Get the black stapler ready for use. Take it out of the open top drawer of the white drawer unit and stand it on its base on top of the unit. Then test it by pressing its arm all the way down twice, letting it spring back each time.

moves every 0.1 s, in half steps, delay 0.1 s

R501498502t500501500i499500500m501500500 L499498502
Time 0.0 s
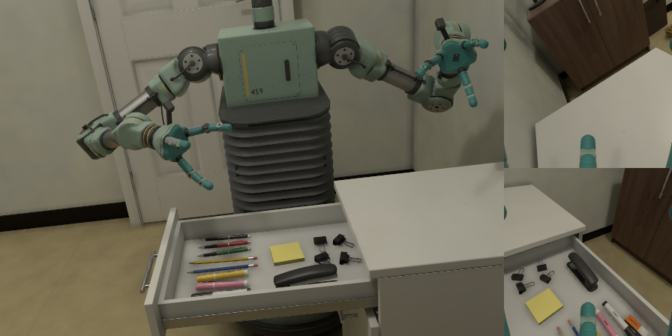C523 R463601516580511442443543430142t500418647i571541647m429541647e371615601 L611578538473517405404492525142t500582647i571459647m429459647e634621640

R512512490506498505500t500509500i492496500m508496500
R532532474512496513500t500512500i490494500m510494500
R554556455519492522500t500511500i491494500m509494500
R570572442525490528500t500508499i491495499m509495499
R579582435530488531500t500506500i491495500m509495500
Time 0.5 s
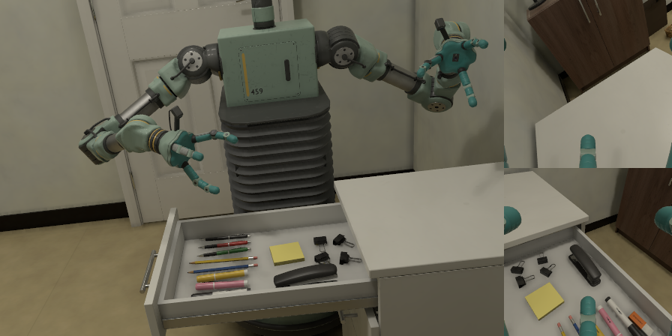C523 R470609510581523446442544432120t500432647i559534647m441534647e377617590 L611579538474517405404492525142t500582647i571459647m429459647e634621640

R583586434530488533500t500505500i491495500m509495500 L501496502
R583588434531488535500t500506500i490494500m510494500
R581586435532488537500t500507500i490494500m510494500
R578582438534488536500t500508500i490494500m510494500
R573578443534488536500t500508500i496498500m504498500
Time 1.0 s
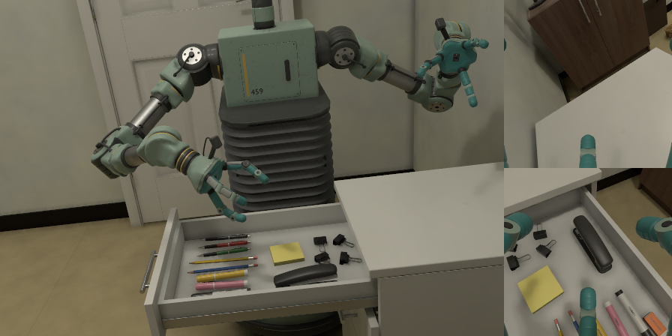C523 R485627498577549460438545436094t500441647i546526647m454526647e390618571 L611578538473517405404492525142t500582647i571459647m429459647e634621640

R570578448530488533500t500508500i496498500m504498500
R571582450526490530500t500508500i497498500m503498500
R567582457519492523500t500497500i498499500m502499500e607500437
R557576467516494518500t500507500i487492498m513492498e595508455
R540556480512496513500t500504500i499500500m501500500
